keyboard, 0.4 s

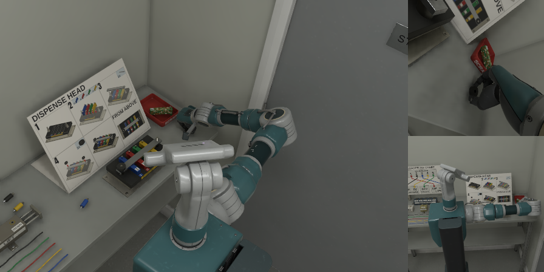R 94 1315 1267, 21 94 27, -78 -1 62, 11, tips 15 29 124, 15 66 125, 7 44 64, -10 41 57, -21 40 52. Base. Camera 1331, 9 73 68, 99 -12 0

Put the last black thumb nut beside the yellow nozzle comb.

> d1 r43 s1 x11 middle 0 1 -1 ring -1 1 -1
